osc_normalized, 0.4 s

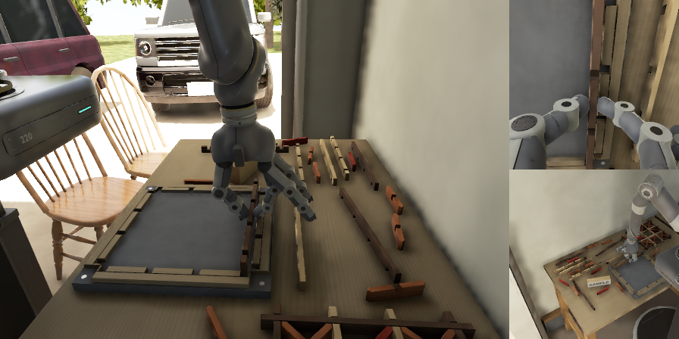R 416 142 62, 8 0 -100, 100 0 8, 6, tips 0 -17 176, 30 109 169, 0 12 178, -30 109 169. Base. Camera 472 -365 396, -8 89 -44, 100 8 -3

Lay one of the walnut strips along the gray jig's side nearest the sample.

[-0.003, -0.005, -0.021, 0.000, 0.013, 0.002, 1.00, 0.000, 0.000, 0.000, 0.000, 0.000, 0.000, 0.000, 0.000, 0.000, 0.000, 0.000, 0.000, 0.000, 0.000, 0.000]
